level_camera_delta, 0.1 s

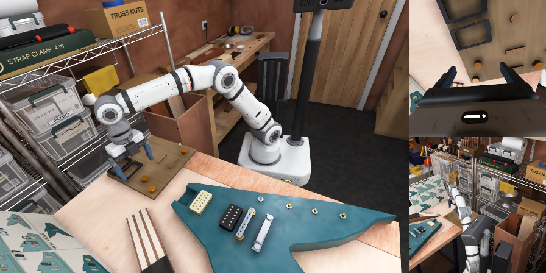R -297 487 496, 5 100 -3, 65 0 76, 103. Base. Camera 561, -8 61 79, 99 13 0

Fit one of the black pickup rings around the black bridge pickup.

R463513525503483505500
